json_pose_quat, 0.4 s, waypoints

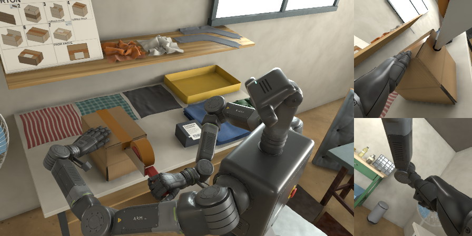R 252 200 967, 25 76 -60, 14 58 80, 0, tips 67 94 80, 22 41 72, 5 37 69, -12 37 70, -29 51 81. L 597 165 934, 12 -46 -88, -23 85 -47, 29, tips 50 -106 74, 27 -145 95, 4 -153 102, -18 -148 94, -40 -124 84. Base. Camera -155 684 1805, 47 -65 -60, -76 -64 10
{"right": {"position": [0.252, 0.200, 0.967], "rotation": [0.079, 0.120, 0.886, 0.441], "gripper": 0.000, "thumb": [0.067, 0.094, 0.080], "index": [0.022, 0.041, 0.072], "middle": [0.005, 0.037, 0.069], "ring": [-0.012, 0.037, 0.070], "little": [-0.029, 0.051, 0.081]}, "left": {"position": [0.597, 0.165, 0.934], "rotation": [0.028, -0.127, 0.962, -0.242], "gripper": 0.029, "thumb": [0.050, -0.106, 0.074], "index": [0.027, -0.145, 0.095], "middle": [0.004, -0.153, 0.102], "ring": [-0.018, -0.148, 0.094], "little": [-0.040, -0.124, 0.084]}, "base": [0.000, 0.000, 0.000]}

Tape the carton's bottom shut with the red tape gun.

{"right": {"position": [0.257, 0.205, 0.992], "rotation": [0.037, 0.137, 0.884, 0.446], "thumb": [0.065, 0.096, 0.080], "index": [0.022, 0.041, 0.069], "middle": [0.005, 0.041, 0.063], "ring": [-0.011, 0.039, 0.064]}, "left": {"position": [0.596, 0.165, 0.929], "rotation": [0.029, -0.124, 0.963, -0.235], "gripper": 0.028, "thumb": [0.052, -0.104, 0.075], "middle": [0.006, -0.149, 0.107], "little": [-0.040, -0.125, 0.084]}}
